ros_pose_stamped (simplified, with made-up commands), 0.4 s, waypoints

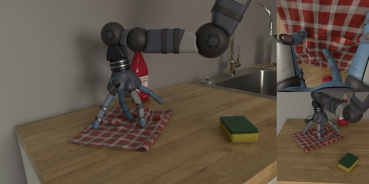R 258 -273 16, -9 10 -99, -10 -99 -9, 57, tips 0 -64 147, 115 0 129, 0 9 145, -114 0 129. Base. Camera 619 301 276, -55 -80 -26, -81 58 -7
pose: {position: {x: 0.2578, y: -0.2730, z: 0.0156}, orientation: {x: -0.997, y: 0.047, z: 0.048, w: 0.047}}
gripper: {position: 0.0572}
thumb: {thumb_x: 0.0000, thumb_y: -0.0640, thumb_z: 0.1471}
index: {index_x: 0.1146, index_y: 0.0001, index_z: 0.1286}
middle: {middle_x: -0.0001, middle_y: 0.0092, middle_z: 0.1453}
ring: {ring_x: -0.1143, ring_y: 0.0001, ring_z: 0.1286}
base: {forward: 0.0000, left: 0.0000, turn_left: 0.000}

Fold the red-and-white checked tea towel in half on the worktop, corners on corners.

pose: {position: {x: 0.2577, y: -0.2721, z: 0.0185}, orientation: {x: -0.997, y: 0.047, z: 0.042, w: 0.040}}
gripper: {position: 0.0640}
thumb: {thumb_x: 0.0000, thumb_y: -0.0684, thumb_z: 0.1465}
index: {index_x: 0.1141, index_y: 0.0001, index_z: 0.1283}
middle: {middle_x: -0.0002, middle_y: 0.0124, middle_z: 0.1466}
ring: {ring_x: -0.1144, ring_y: 0.0001, ring_z: 0.1285}
base: {forward: -0.0001, left: 0.0001, turn_left: 0.000}
